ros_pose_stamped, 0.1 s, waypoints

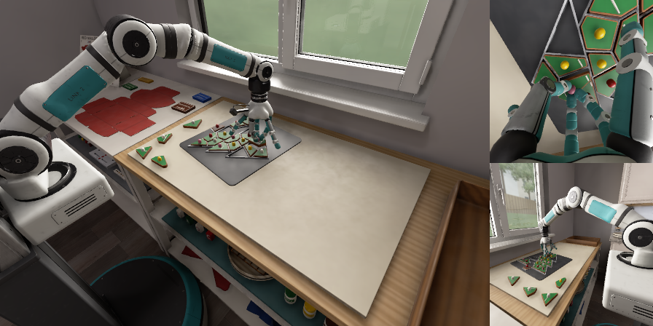R 685 -197 63, -14 -2 -99, 98 13 -14, 10, tips 0 -14 147, 102 -33 138, 8 10 146, -7 10 146, -103 -34 138. Base. Camera 50 -716 613, 56 53 -63, 64 -76 -7
pose: {position: {x: 0.6855, y: -0.1966, z: 0.0635}, orientation: {x: -0.658, y: -0.750, z: 0.053, w: 0.045}}
gripper: {position: 0.0099}
thumb: {thumb_x: 0.0000, thumb_y: -0.0135, thumb_z: 0.1467}
index: {index_x: 0.1018, index_y: -0.0331, index_z: 0.1383}
middle: {middle_x: 0.0078, middle_y: 0.0101, middle_z: 0.1464}
ring: {ring_x: -0.0071, ring_y: 0.0105, ring_z: 0.1463}
little: {little_x: -0.1027, little_y: -0.0337, little_z: 0.1378}
base: {forward: 0.0000, left: 0.0000, turn_left: 0.000}

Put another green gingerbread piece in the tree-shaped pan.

pose: {position: {x: 0.6848, y: -0.1968, z: 0.0545}, orientation: {x: -0.658, y: -0.750, z: 0.053, w: 0.045}}
gripper: {position: 0.0000}
thumb: {thumb_x: 0.0000, thumb_y: -0.0095, thumb_z: 0.1448}
index: {index_x: 0.1032, index_y: -0.0335, index_z: 0.1369}
middle: {middle_x: 0.0054, middle_y: 0.0062, middle_z: 0.1440}
ring: {ring_x: -0.0058, ring_y: 0.0082, ring_z: 0.1457}
little: {little_x: -0.1064, little_y: -0.0349, little_z: 0.1347}
base: {forward: -0.0001, left: -0.0007, turn_left: 0.001}
